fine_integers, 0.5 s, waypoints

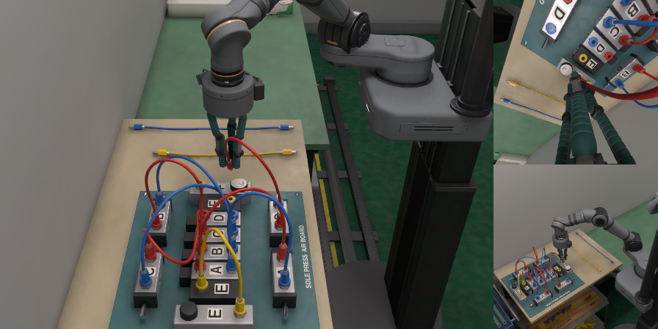R 486 314 135, -2 -6 -100, 17 98 -6, 18. Base. Camera 450 1322 853, 0 -81 -59, -100 -1 1
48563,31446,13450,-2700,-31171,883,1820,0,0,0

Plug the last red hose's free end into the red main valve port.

53261,38645,10568,-5135,-30952,-5941,0,2,15,0
